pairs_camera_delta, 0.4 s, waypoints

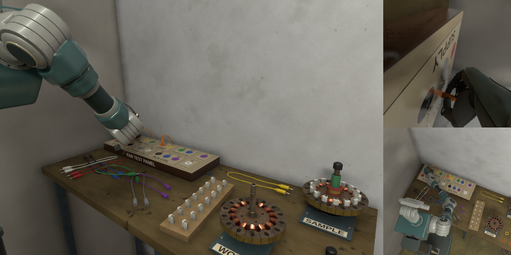R -287 44 1281, 55 28 79, -79 -14 60, 1, tips 16 36 106, 18 57 109, 6 45 63, -10 43 56, -22 42 51. Base. Camera 439, -3 -96 -28

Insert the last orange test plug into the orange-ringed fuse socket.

position x=+0 y=+0 z=-1 rotation rx=+0.0 ry=+0.0 rz=-0.1 grip=+4 thumb thumb_x=+0 thumb_y=-2 thumb_z=+0 index index_x=+0 index_y=+2 index_z=+0 middle middle_x=+0 middle_y=+0 middle_z=+0 ring ring_x=+0 ring_y=+0 ring_z=+0 little little_x=+0 little_y=+0 little_z=+0 | base forward=+0 left=+0 turn_left=+0.0
